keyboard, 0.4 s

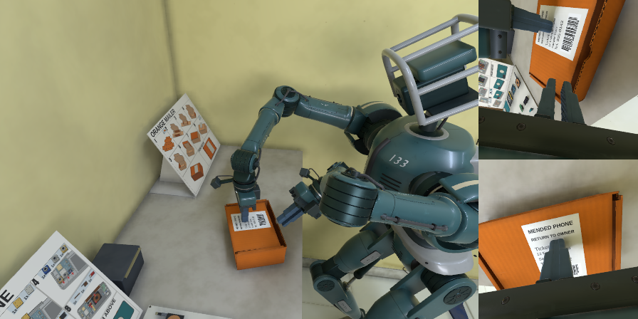R 4 662 712, 0 100 0, -17 0 98, 0. L 117 627 659, -73 67 -12, 66 74 12, 10. Base. Camera 742, -1 53 85, 100 2 0

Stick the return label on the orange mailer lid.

R> d5 r10 L> a7 r23 s93 i2 l9
